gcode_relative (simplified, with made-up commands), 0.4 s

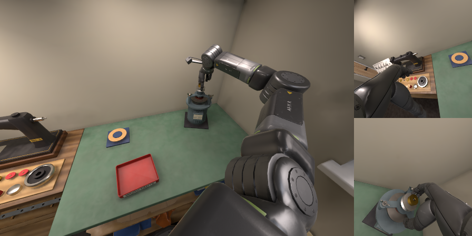R 457 -656 305, 0 -1 -100, 65 -76 0, 66, tips 15 9 124, 23 91 125, 5 88 126, -10 41 66, -21 39 60. L 531 146 418, 0 0 -100, -100 0 0, 96, tips 15 12 123, 21 -106 124, 4 -106 125, -13 -107 122, -28 -104 102. Base. Head -44 40. Camera 58 -62 648, 54 -53 -65, -69 -72 1

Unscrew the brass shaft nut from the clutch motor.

T1 G91 G1 X8.8 Y-19.1 Z0.2 A0.0 B0.0 C0.0 S59.9
T1 M100 (index) -0.4 -4.4 -0.2
T1 M100 (middle) 0.6 -1.3 -0.7
T2 G91 G1 X0.0 Y0.1 Z0.0 A-0.1 B0.1 C0.0 S96.0
